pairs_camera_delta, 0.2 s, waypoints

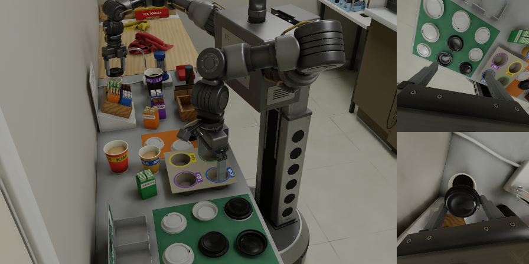R -399 -296 1864, -5 87 49, 68 -32 65, 77. L 35 86 1056, 3 82 57, -41 -51 76, 110. Base. Camera 955, -3 -82 -57

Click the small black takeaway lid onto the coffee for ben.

R: position x=-12 y=+17 z=+23 rotation rx=+0.4 ry=+0.5 rz=+0.5 grip=-2 | L: position x=+0 y=+0 z=+0 | base forward=+0 left=+0 turn_left=+0.0
